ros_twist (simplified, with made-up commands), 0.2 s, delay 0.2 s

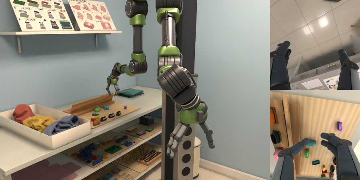R 165 -592 124, -1 0 -100, -70 71 1, 31, tips 0 -24 145, 12 23 146, -12 23 146. L 253 740 270, 0 0 -100, -100 0 0, 126, tips 0 75 145, 12 -74 147, -12 -74 147. Base. Camera 662 1355 632, -33 -92 -23, -94 34 -1

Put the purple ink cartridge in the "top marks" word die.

right_twist: {linear: {x: -0.124, y: 0.114, z: -0.083}, angular: {x: 0.01, y: -0.05, z: 0.25}}
right_gripper: {position: 0.030}
right_thumb: {thumb_x: 0.000, thumb_y: 0.000, thumb_z: 0.000}
right_index: {index_x: 0.000, index_y: 0.000, index_z: 0.000}
right_middle: {middle_x: 0.000, middle_y: 0.000, middle_z: 0.000}
left_twist: {linear: {x: 0.000, y: 0.000, z: 0.000}, angular: {x: 0.00, y: 0.00, z: 0.00}}
left_gripper: {position: 0.126}
left_thumb: {thumb_x: 0.000, thumb_y: 0.000, thumb_z: 0.000}
left_index: {index_x: 0.000, index_y: 0.000, index_z: 0.000}
left_middle: {middle_x: 0.000, middle_y: 0.000, middle_z: 0.000}
cmd_vel: {linear: {x: 0.000, y: 0.000}, angular: {z: 0.00}}
